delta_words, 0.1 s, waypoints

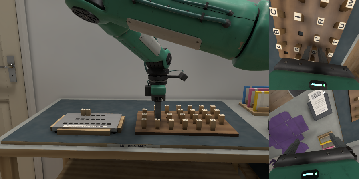R 620 74 780, 0 100 0, -95 0 30, 110. L 83 271 770, 1 100 1, -6 1 -100, 29. Base. Camera 320, 0 22 98, 100 1 0

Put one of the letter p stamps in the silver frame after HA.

R right 0 tipaway 0 L near 1 tipaway 0 close 29 B500500500
